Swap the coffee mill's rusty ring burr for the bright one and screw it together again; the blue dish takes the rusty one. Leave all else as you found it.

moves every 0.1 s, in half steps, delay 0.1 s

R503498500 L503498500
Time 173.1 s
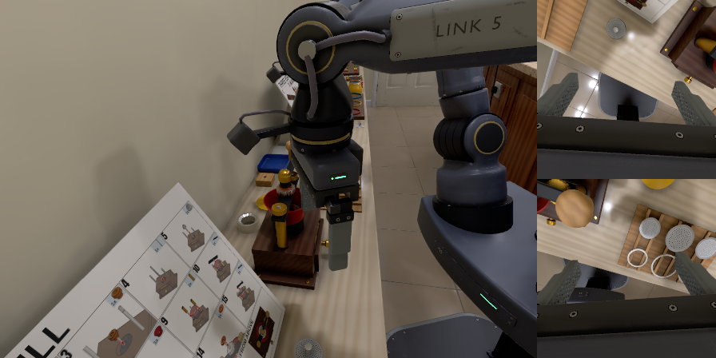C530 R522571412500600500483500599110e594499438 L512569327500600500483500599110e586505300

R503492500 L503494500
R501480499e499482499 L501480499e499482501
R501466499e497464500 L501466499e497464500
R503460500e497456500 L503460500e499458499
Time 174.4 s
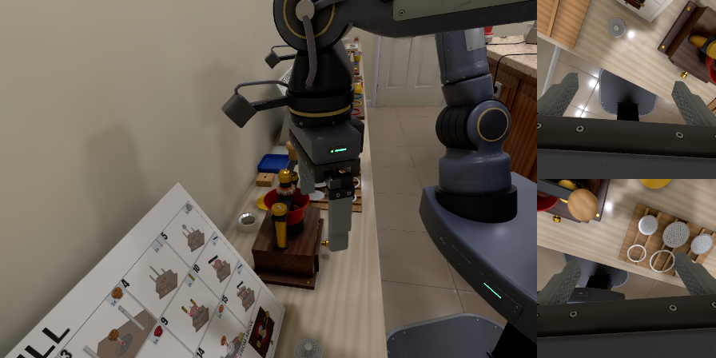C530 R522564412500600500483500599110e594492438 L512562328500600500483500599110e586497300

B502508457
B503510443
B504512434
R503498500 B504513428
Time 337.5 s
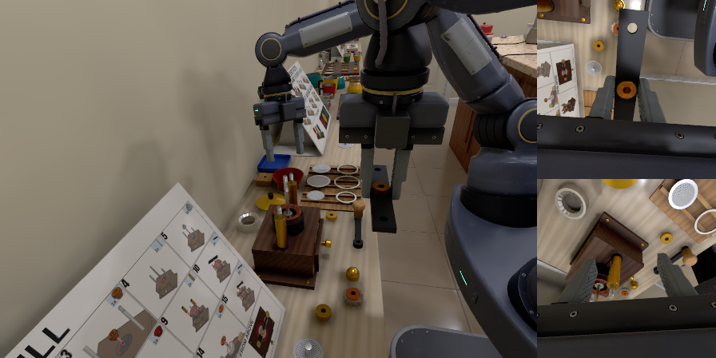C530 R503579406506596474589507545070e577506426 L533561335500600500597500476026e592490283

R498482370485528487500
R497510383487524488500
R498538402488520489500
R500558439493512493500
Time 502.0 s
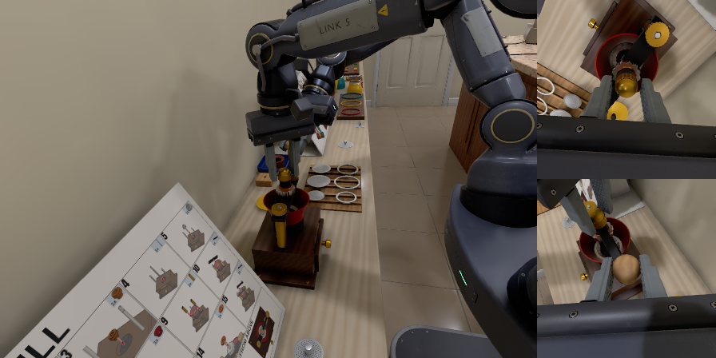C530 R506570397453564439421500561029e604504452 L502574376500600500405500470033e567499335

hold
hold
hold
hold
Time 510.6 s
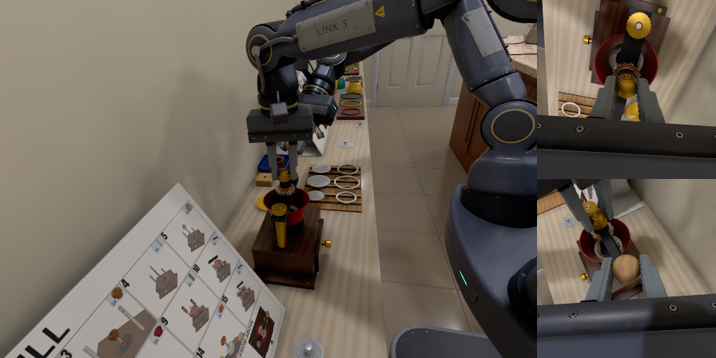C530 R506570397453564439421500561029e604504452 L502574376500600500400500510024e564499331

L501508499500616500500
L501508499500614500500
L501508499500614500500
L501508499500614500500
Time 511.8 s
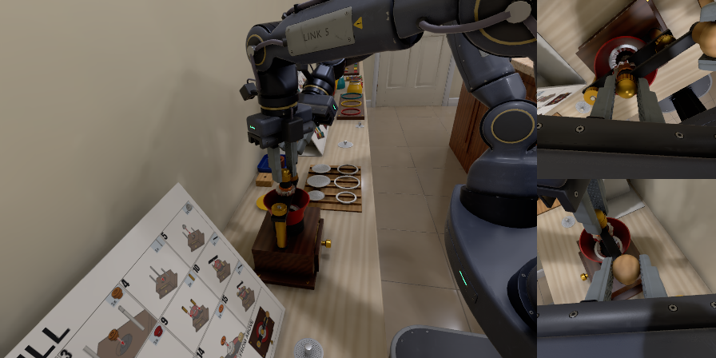C530 R506570397453564439421500561029e604504452 L502575376500600499582500557024e554502319

L501508499500614500500
L501508499500614500500
L501508499500614500500
L501508499501614499500
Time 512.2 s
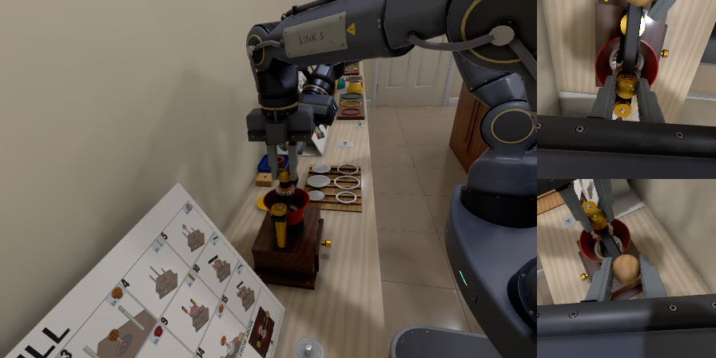C530 R506570397453564439421500561029e604504452 L502575376500600499595500468024e551504316

L501508499501616499500
L501508499500616500500
L501506499500618500500
L501506499500616500500
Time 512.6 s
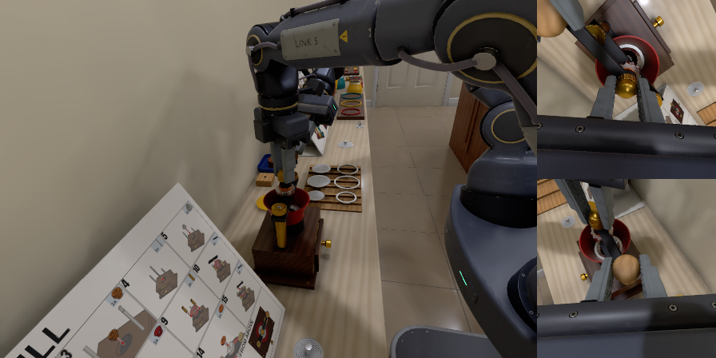C530 R506570397453564439421500561029e604504452 L502575376500600499542500409024e547507313

L501506499501608499500
L501502499501570499500
L501500499500530500510
L501498499500506500509
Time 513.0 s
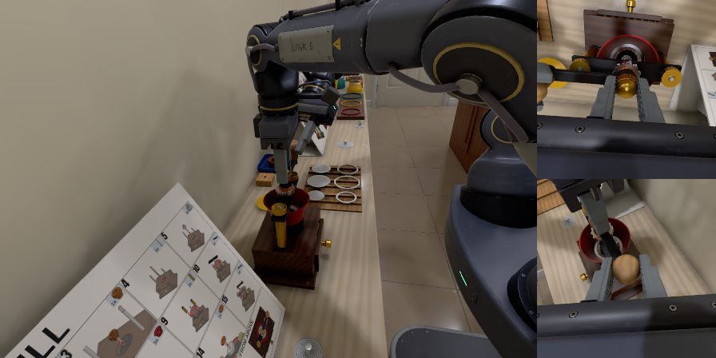C530 R506570397453564439421500561029e604504452 L502575376500600500474500403024e544509310

hold
hold
L501498499500492500500
L503500500500454500500
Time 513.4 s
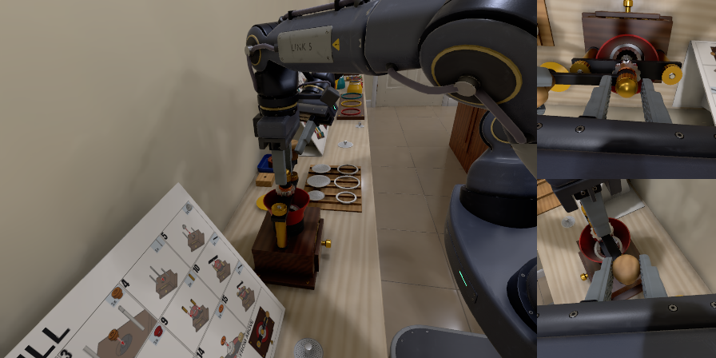C530 R506570397453564439421500561029e604504452 L502575376500600500471500404033e544509310

L503500500500414500500
L501498499501392501500
L501498499500388500500
L503498497500384500500
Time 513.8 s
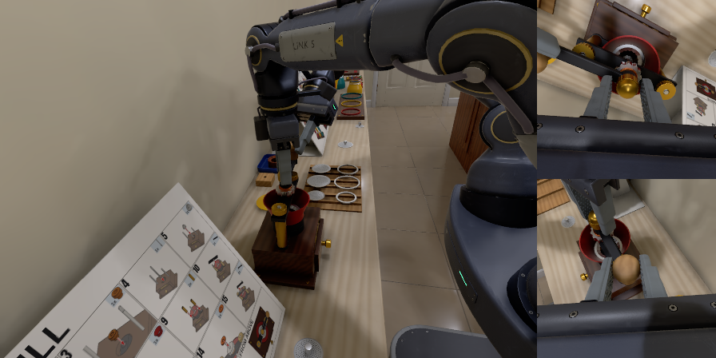C530 R506570397453564439421500561029e604504452 L502575376500600500521500402033e547508312

L501498499500386500500
L501498499499386501500
L501500499500388500500
L503498500500388500500
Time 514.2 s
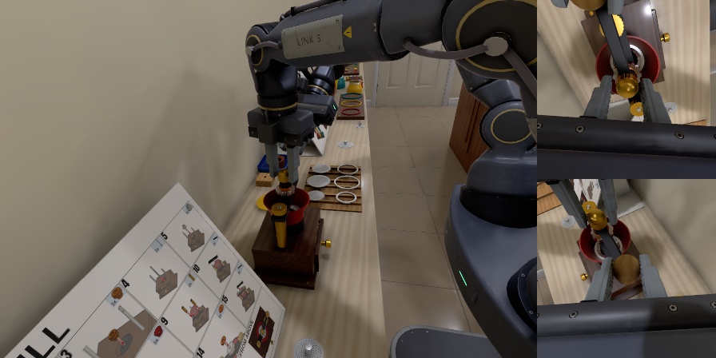C530 R506570397453564439421500561029e604504452 L502575376500600500586500450033e550505315

L503498497500388500500
L503498500500386500500e509494514
L501500499500386500500
L501500499500386500500
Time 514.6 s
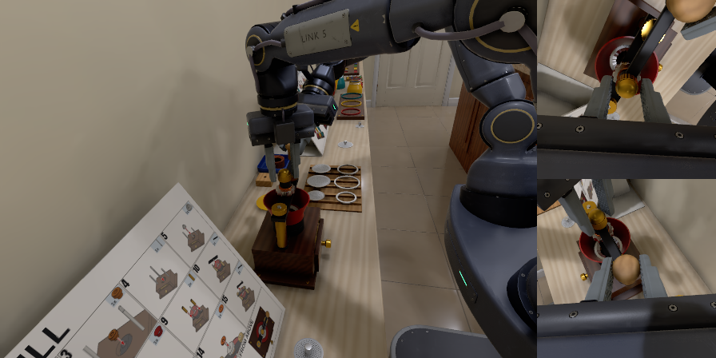C530 R506570397453564439421500561029e604504452 L502575376500600500596500528033e553503318

L501498499500388500500
L503498497500386500500
L501498499500386500500
L503498500500388500500
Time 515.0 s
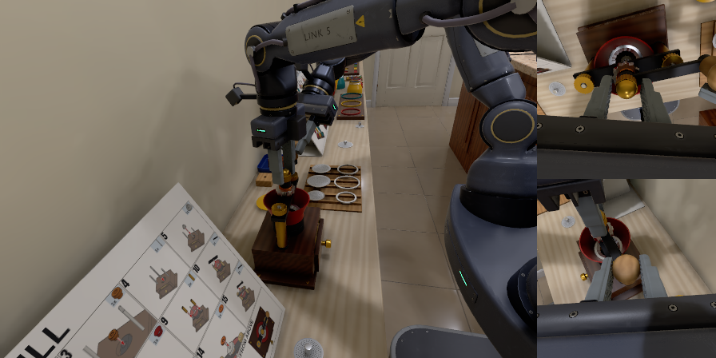C530 R506570397453564439421500561029e604504452 L502575376501600500545500589033e556501321

L503498500500386500500
L503500497500388500500
L501500499500386500500
L501500499500386500500
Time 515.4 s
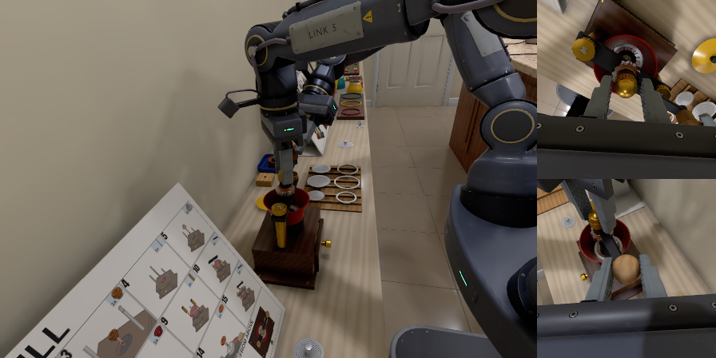C530 R506570397453564439421500561029e604504452 L502575376501600500466500594033e560500325

L501498499499384501500
L501498499499386501500
L501498499500388500500
L501498499501386501500
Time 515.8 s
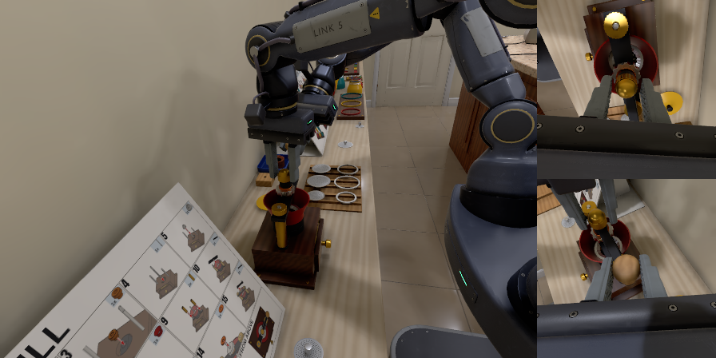C530 R506570397453564439421500561029e604504452 L502575376500600500408500540033e563499330

L503498497500396500500
L504500498500430500500
L501500499
hold
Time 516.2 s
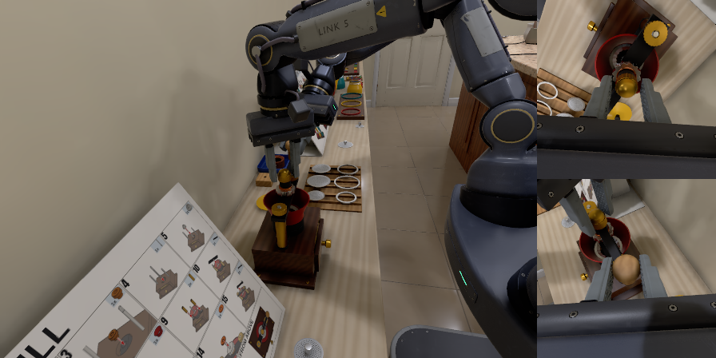C530 R506570397453564439421500561029e604504452 L502575376500600500404500472033e566499334

L501498499500500500482
hold
hold
hold
hold
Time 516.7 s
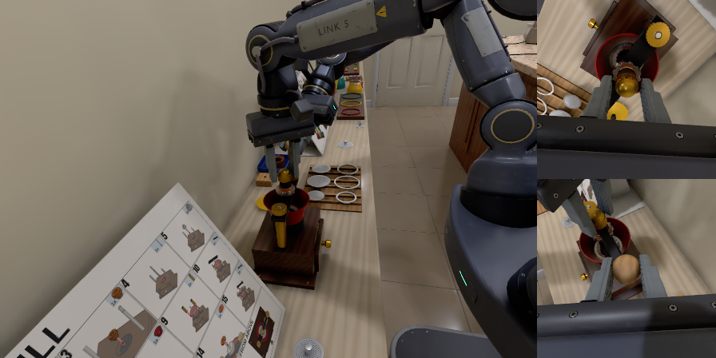C530 R506570397453564439421500561029e604504452 L502575376500600500405500470027e566499335

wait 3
L503502497
L503506497500508500500
L503508497500546500500
L500508497500588500500
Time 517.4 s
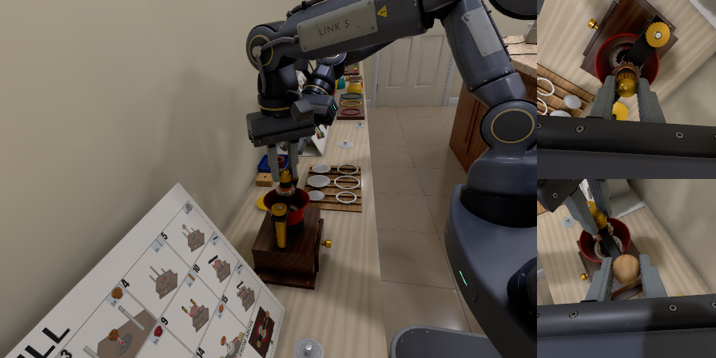C530 R506570397453564439421500561029e604504452 L502575376500600500404500472025e566499334

L500508497500610500500
L500508497500614500500
L503508497500616500500
L500508497500618500500
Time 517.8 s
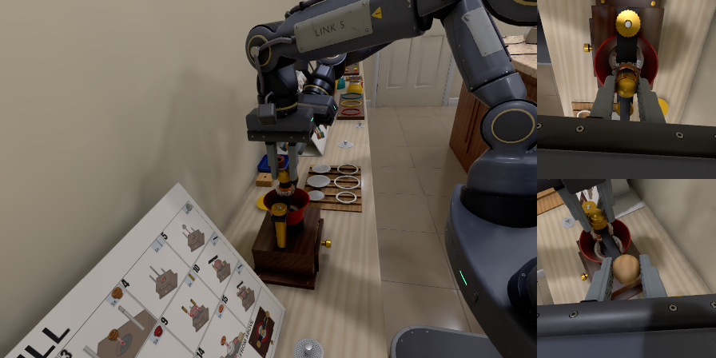C530 R506570397453564439421500561029e604504452 L502575376500600500408500539025e563499330

L500508497500616500500
L500508497500614500500
L501508499501612501500
L501508499500614500500
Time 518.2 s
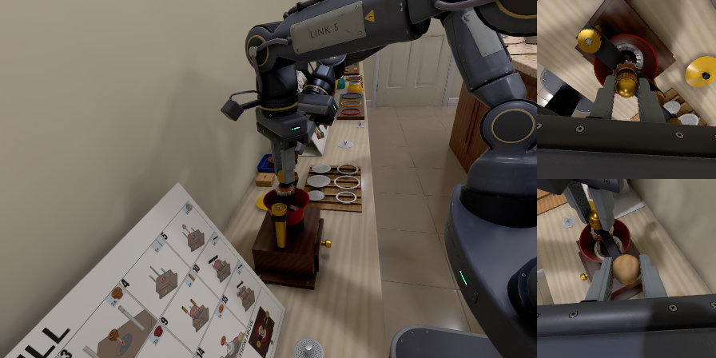C530 R506570397453564439421500561029e604504452 L502575376501600500466500594025e559500326

L501508499500616500500
L501508499500614500500
L501508499500616500500
L501508499500616500500
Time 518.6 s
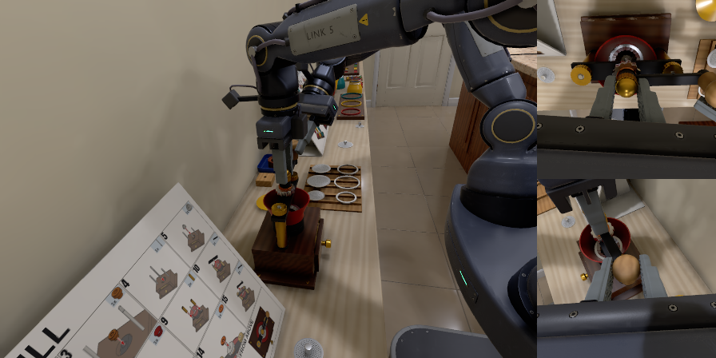C530 R506570397453564439421500561029e604504452 L502575376500600500545500589025e556501322

L500508500500616500500
L500508500500614500500
L500508500500616500500
L501508499500618500500
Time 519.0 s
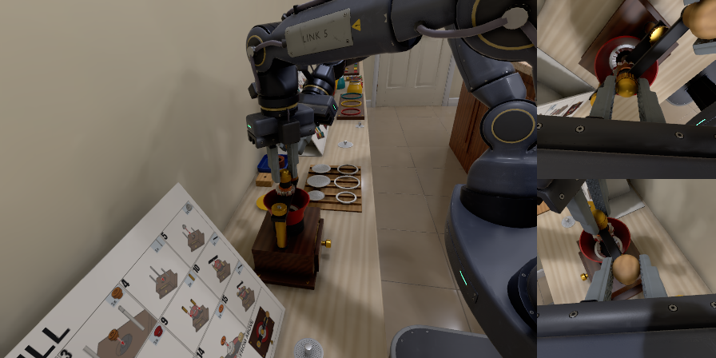C530 R506570397453564439421500561029e604504452 L502575376500600499596500529025e553503318

L501508499500616500500
L501508499500614500500
L501508499500614500500
L503508500500616500500
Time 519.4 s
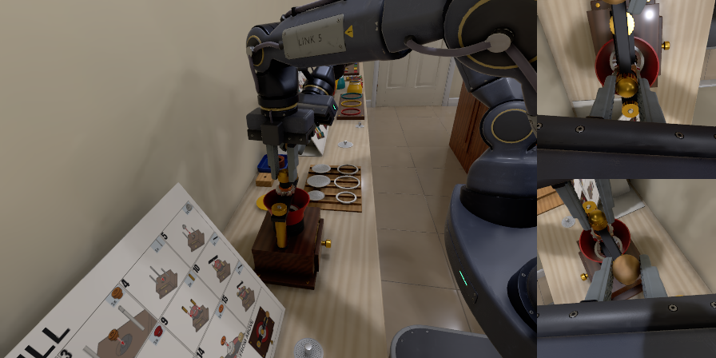C530 R506570397453564439421500561029e604504452 L502575376500600500586500450025e550505315

L503508500500616500500
L503508500500616500500
L501508499500616500500
L501506499500608500500
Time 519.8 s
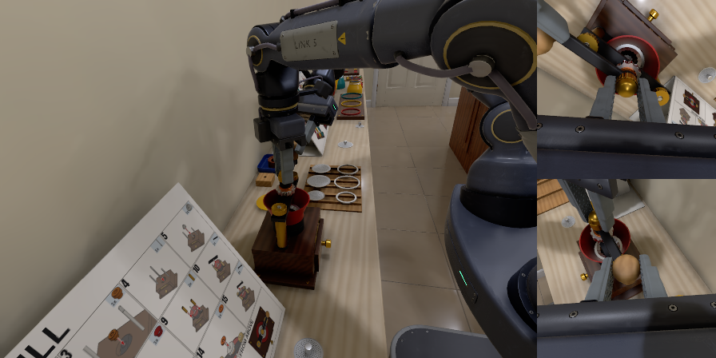C530 R506570397453564439421500561029e604504452 L502575376499600500533500405025e546508312

L501504499500572500500
L501500499500528500510
L501500499500506500508
hold
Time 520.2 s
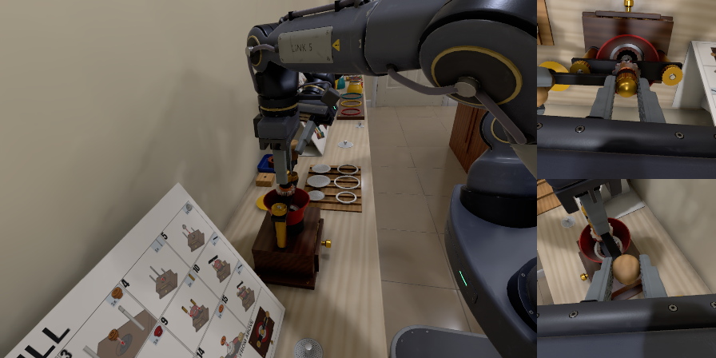C530 R506570397453564439421500561029e604504452 L502575376500600500472500404025e544510310

hold
hold
hold
L503498500500492500500
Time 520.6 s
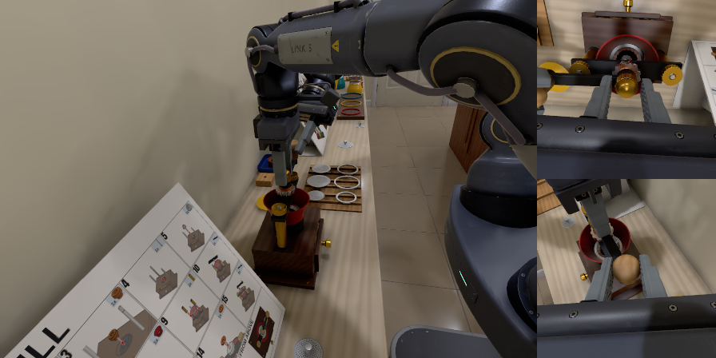C530 R506570397453564439421500561029e604504452 L502575376500600500471500404033e544510310

L503498500500454500500
L501498499500414500500
L503498497500390500500
L503498497500388500500
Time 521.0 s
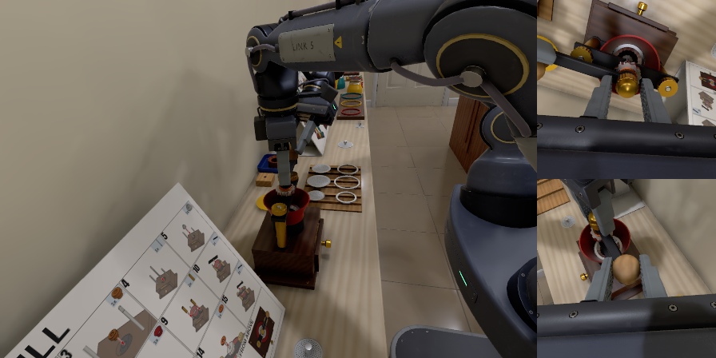C530 R506570397453564439421500561029e604504452 L502575376500600500502500400033e545508311

L501498499500384500500
L501498499500388500500
L501498499500388500500
L501500499499386501500e511494512
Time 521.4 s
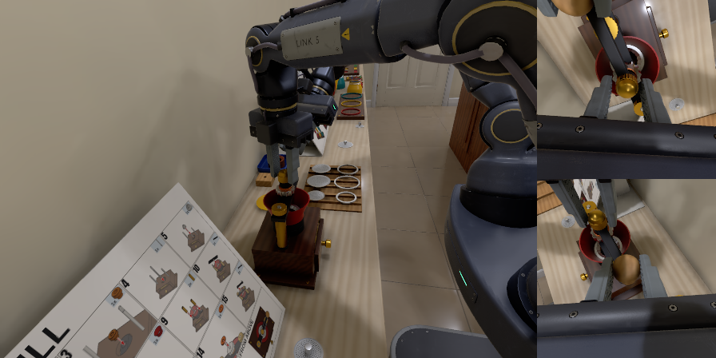C530 R506570397453564439421500561029e604504452 L502575376500600500580500440033e549506314

L501500499499384501500
L503498500500388500500
L501498499500386500500
L501498499500386500500
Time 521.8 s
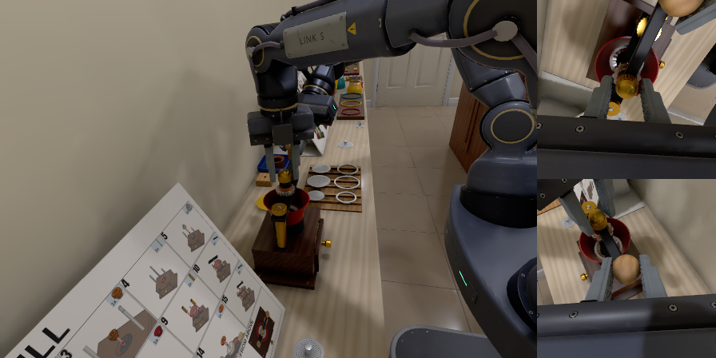C530 R506570397453564439421500561029e604504452 L502575376500600500598500518033e552504317

L503498497500386500500
L503498497500386500500
L503500500500384500500
L503500500501386501500
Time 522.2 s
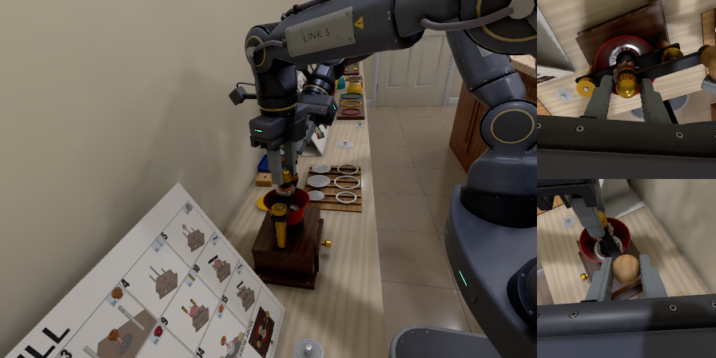C530 R506570397453564439421500561029e604504452 L502575376501600500554500584033e555502320

L501498499500386500500
L501498499500386500500
L501498499500388500500
L503498497500388500500
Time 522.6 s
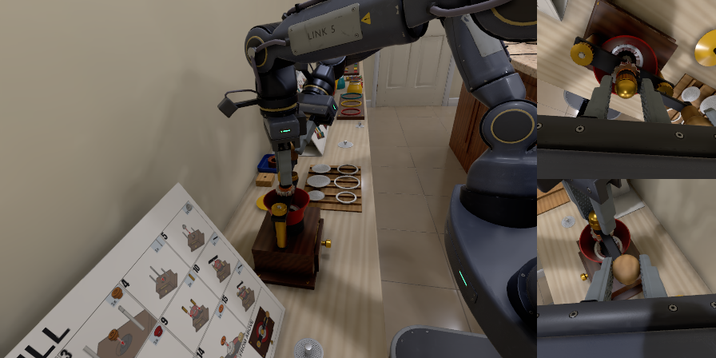C530 R506570397453564439421500561029e604504452 L502575376501600500485500599033e558500324

L501498499500386500500
L501500499500388500500
L501500499499388501500
L501500499500386500500
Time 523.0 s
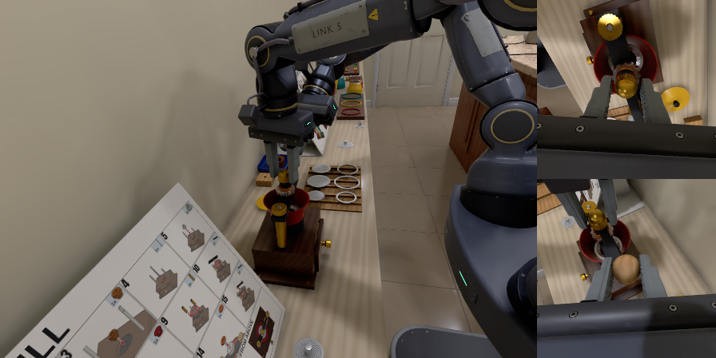C530 R506570397453564439421500561029e604504452 L502575376501600500413500549033e562499328

L503498500500386500500
L501498499500394500500
L501498499500432500500
L503500497500472500500
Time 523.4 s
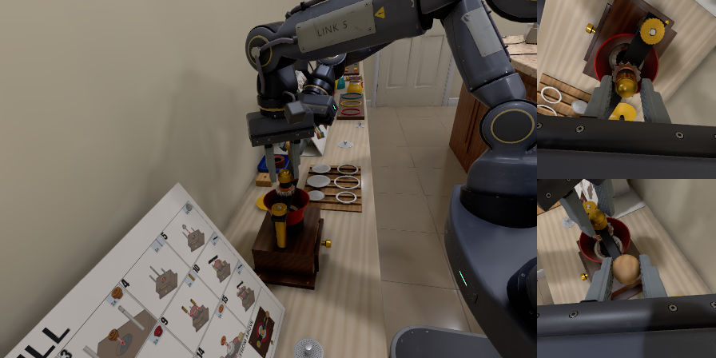C530 R506570397453564439421500561029e604504452 L502575376500600500403500475033e565499333

hold
L501498499500500500482
L501498499
hold
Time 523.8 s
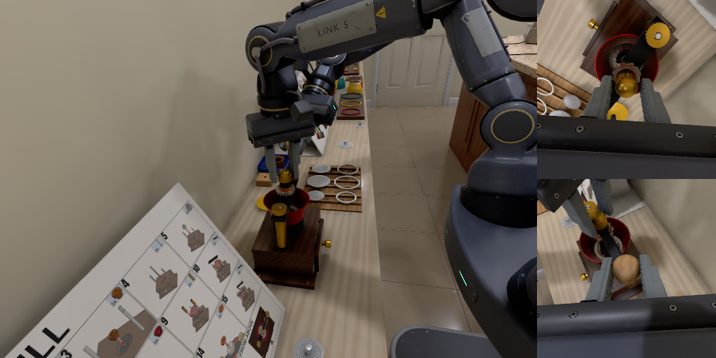C530 R506570397453564439421500561029e604504452 L502575376500600500405501470033e566499334

hold
hold
L501502499
L501506499
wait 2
R501498499 L501508499500546500500
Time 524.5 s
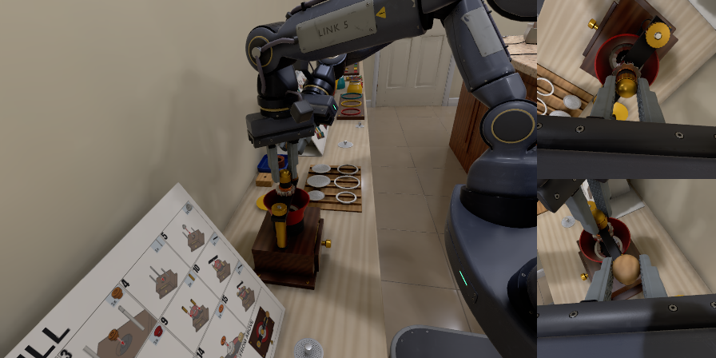C530 R506570397453564439421500561029e604504452 L502575376500600500405500470024e566499334

L501508499501592501500
L503508497501612501500
L503508497500614500500
L501508499500616500500
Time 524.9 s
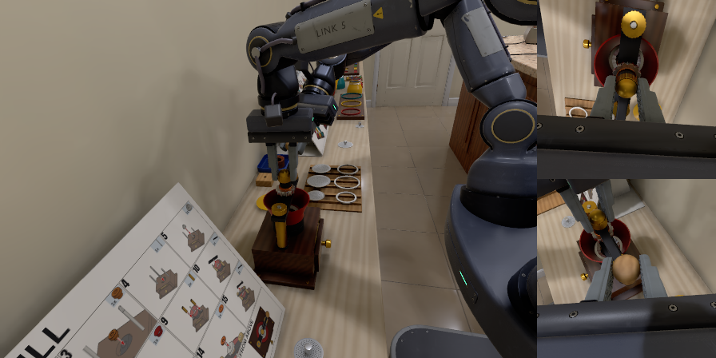C530 R506570397453564439421500561029e604504452 L502575376500600500405500530024e564499331

L500508497500614500500
L500508497500614500500
L501508499500618500500
L501508499500618500500
